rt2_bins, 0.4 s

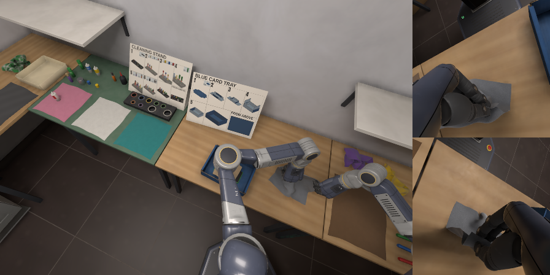R 514 -107 157, 53 6 -85, -80 37 -48, 0, tips 14 45 122, 21 56 124, 4 56 124, -12 53 122, -27 55 109. L 516 75 157, 52 4 -85, 82 26 51, 0, tips 14 -43 125, 20 -52 126, 4 -50 127, -13 -47 122, -28 -49 109. Base. Camera 61 334 1004, 48 15 -86, 37 -93 5

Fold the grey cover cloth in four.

0 147 127 110 128 124 128 255 128 128 128 128 128 128 128 128 128 128 128 128 128 128 128 147 128 110 127 124 128 255 128 128 128 128 128 128 128 128 128 128 128 128 128 128 128 128 128 128
